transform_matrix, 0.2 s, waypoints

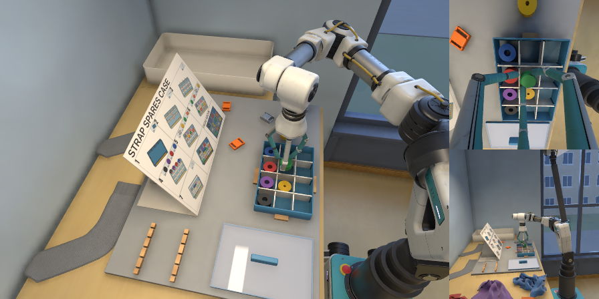R 404 -198 75, 0 0 -100, -87 50 0, 34, tips 0 -20 198, 23 10 199, -23 10 199. Base. Camera 464 353 816, 14 -60 -79, -98 -18 -3
matrix: -0.499 -0.867 -0.001 0.404 -0.867 0.499 0.001 -0.198 0.000 0.001 -1.000 0.075; gripper: 0.034; thumb: 0.000 -0.020 0.198; index: 0.023 0.010 0.199; middle: -0.023 0.010 0.199
base: 0.000 0.000 0.000

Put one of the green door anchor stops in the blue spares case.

matrix: -0.499 -0.867 -0.001 0.403 -0.867 0.499 0.000 -0.199 0.000 0.001 -1.000 0.064; gripper: 0.019; index: 0.015 0.009 0.197; middle: -0.015 0.009 0.197
